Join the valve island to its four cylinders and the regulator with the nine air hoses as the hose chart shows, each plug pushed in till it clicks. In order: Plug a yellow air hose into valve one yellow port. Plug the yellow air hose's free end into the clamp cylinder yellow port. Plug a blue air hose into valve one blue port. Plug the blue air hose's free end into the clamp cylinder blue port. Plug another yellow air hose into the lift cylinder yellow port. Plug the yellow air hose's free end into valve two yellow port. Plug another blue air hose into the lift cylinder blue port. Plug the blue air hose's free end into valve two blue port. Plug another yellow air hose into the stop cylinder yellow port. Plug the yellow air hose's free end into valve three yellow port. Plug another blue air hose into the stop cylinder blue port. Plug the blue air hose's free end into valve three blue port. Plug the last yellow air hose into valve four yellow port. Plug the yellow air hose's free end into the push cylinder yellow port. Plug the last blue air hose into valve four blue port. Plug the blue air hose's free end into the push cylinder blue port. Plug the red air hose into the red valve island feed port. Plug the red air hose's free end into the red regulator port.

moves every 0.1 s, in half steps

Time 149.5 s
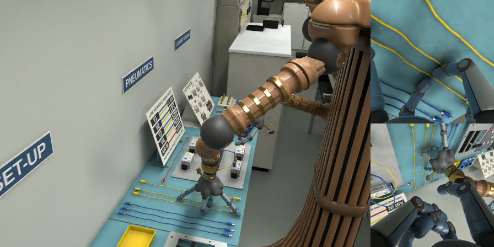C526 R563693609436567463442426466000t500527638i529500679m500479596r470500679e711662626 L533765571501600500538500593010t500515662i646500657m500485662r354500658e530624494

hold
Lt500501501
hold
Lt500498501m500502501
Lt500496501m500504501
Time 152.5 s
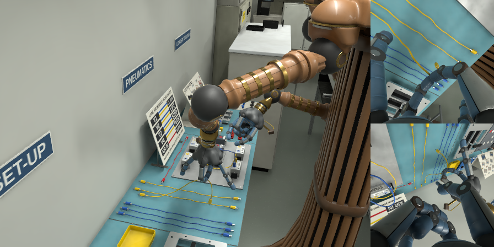C526 R562693608435567463442426466000t500527638i529500679m500478595r470500679e711663626 L529721571500600500544500590000t500507663i616500677m500492663r373500672e521595486

R475536475500508500500m500499508e481516523 L483398503499506498500e489424490
R462552465500510500500e470522521 L477404505499506498500
R454564460500510500500e461526524 L471412506499506498500
R448570454498512501500e454528517 L465418508500506500500
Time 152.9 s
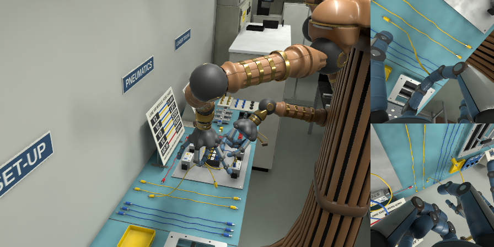C526 R553706600433567468440426471000t500527638i529500679m500479595r470500679e705667631 L523701572500600500548500588000t500507663i616500677m500492663r373500672e519578483

R448572450498512501500e446530519 L462422507500508500500
R447574453501512502500e443530510 L466432507
R447576456501512502500 L471444506500506500500
R445578461500510500500 L482454504
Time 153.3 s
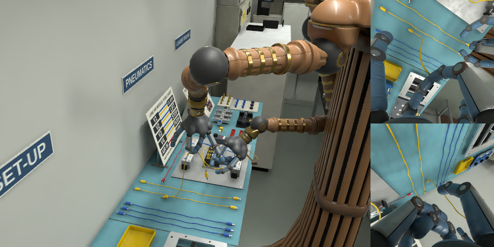C526 R540723590430567474437426476000t500527638i529500679m500478595r470500679e693673632 L515688573500600500552500585000t500507663i616500677m500492663r373500672e519566483

R447578467500506500500e428526517 L488460503
R449574475e427526526 L495464503
R453570482498502501500e431520517 L499464506499502498500
R462558488 L502466503
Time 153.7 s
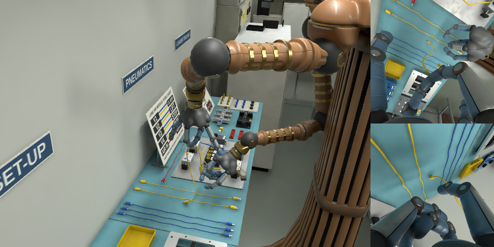C526 R529739585430567476437426478000t500527638i529500679m500479595r470500679e678678635 L514680573501600500553500585000t500507664i616500677m500492663r373500672e520560482

R473542491 L503470501
R488522496m500499508 L503482501
L503492501
R504500502
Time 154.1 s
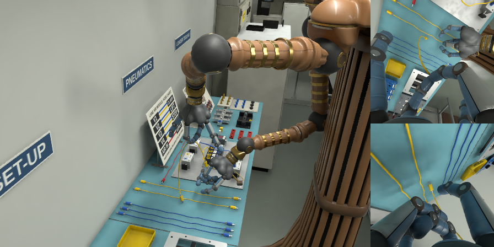C526 R526743584429567476437425478000t500527638i529500679m500478595r470500679e673679636 L514677573501600500553499585000t500507664i616500677m500492663r373500672e521557482

hold
hold
hold
hold
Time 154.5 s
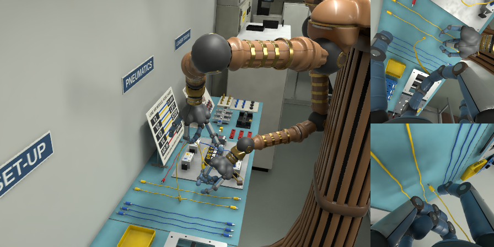C526 R526743584430567476437425478000t500527638i529500679m500478595r470500679e673679636 L514677573501600500553500585000t500507664i616500677m500492663r373500672e521557482

hold
hold
hold
hold
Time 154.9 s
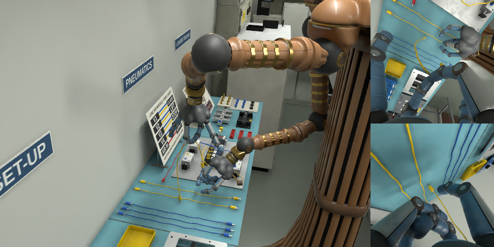C526 R526743584430567476437425478000t500527638i529500679m500478595r470500679e673679636 L514677573501600500553500585000t500507664i616500677m500492663r373500672e521557482

hold
hold
hold
hold
